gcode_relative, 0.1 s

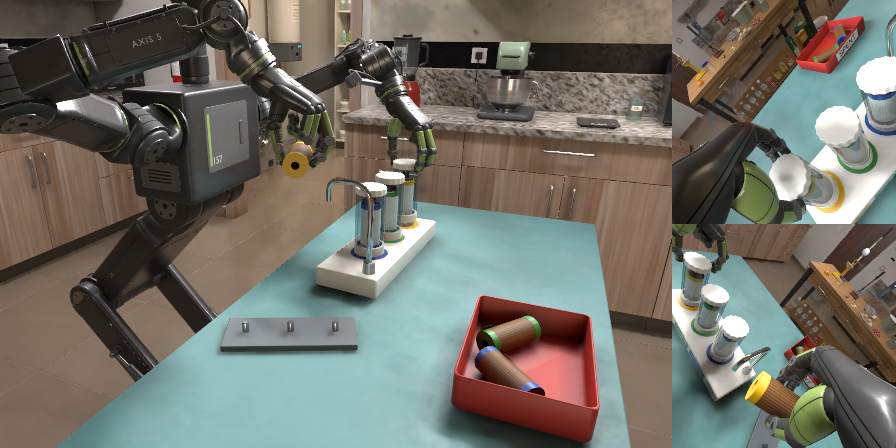R 423 -270 253, -1 0 -100, 92 38 -1, 31, tips 15 22 124, 24 69 125, 6 68 125, -10 43 56, -22 41 51. L 504 68 178, -2 0 -100, -93 36 1, 51, tips 15 -13 124, 24 -80 125, 6 -79 125, -10 -43 56, -22 -41 51. Base. Camera 782 -960 432, -37 86 -35, 92 40 1

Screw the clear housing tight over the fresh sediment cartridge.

T1 G91 G1 X0.3 Y-0.1 Z-0.2 A0.0 B0.0 C0.0 S16.4
T2 G91 G1 X0.0 Y0.0 Z0.0 A0.0 B0.8 C-0.4 S54.9
T2 M100 (thumb) 0.0 2.3 0.1
T2 M100 (index) 0.3 -2.3 0.0
T2 M100 (middle) 0.0 -2.3 0.2
